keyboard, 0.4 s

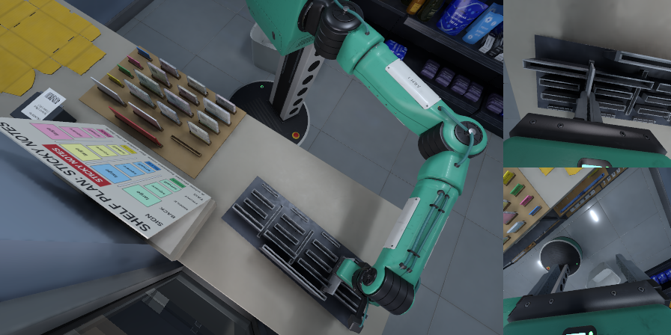R -343 455 998, 0 100 0, -51 0 86, 110. L 313 715 -79, 0 100 0, -77 0 64, 3. Base. Camera 795, 7 94 32, 100 -8 0

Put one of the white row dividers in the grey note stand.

L> f9 w1 x3
